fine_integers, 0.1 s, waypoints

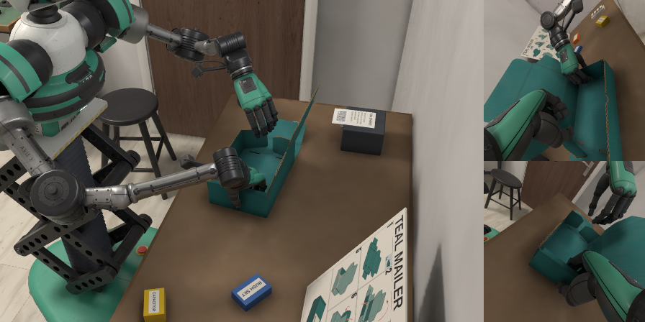R 558 -84 29, -1 -1 -100, 0 100 -1, 9, tips 17 41 121, 21 64 126, 4 65 125, -12 64 121, -28 62 109. L 543 94 122, 25 6 -97, -57 81 -9, 21, tips 16 -29 124, 21 -65 126, 4 -65 125, -13 -66 122, -27 -68 109. Base. Camera 870 -901 861, -27 73 -63, 94 33 -2
55752,-8370,2852,18,-31331,131,875,1663,4087,12073,2145,6434,12597,445,6490,12488,-1216,6397,12090,-2768,6221,10896,54252,9412,12157,-8854,27444,-222,2148,1553,-2865,12418,2095,-6522,12562,437,-6503,12541,-1269,-6614,12168,-2741,-6769,10932,0,0,0

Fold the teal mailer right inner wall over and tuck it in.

55760,-8404,2828,-219,-31349,75,0,1893,6314,10935,2039,4435,11891,461,6030,12311,-1185,6142,12019,-2760,6162,10887,52608,8020,12143,-11989,27628,-704,2157,1536,-2825,12457,2099,-6563,12580,435,-6476,12542,-1272,-6634,12173,-2734,-6754,10930,4,-15,-6
